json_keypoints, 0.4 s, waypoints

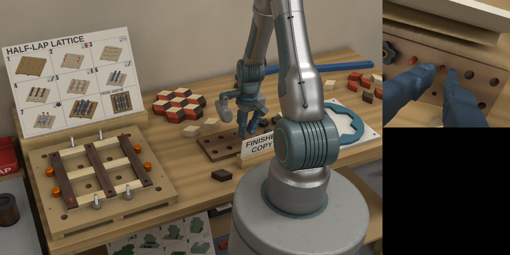R 443 -93 69, 0 0 -100, -2 100 0, 18. Base. Camera -657 631 1077, 72 -34 -60, -41 -91 2
{"arm": {"points": [443.2, -93.7, 188.5, 443.7, -112.4, 68.5, 443.1, -74.5, 68.6]}, "base": [0.0, 0.0, 0.000]}

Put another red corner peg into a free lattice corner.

{"arm": {"points": [443.0, -95.7, 152.1, 443.5, -114.5, 32.0, 442.9, -76.6, 32.1]}}
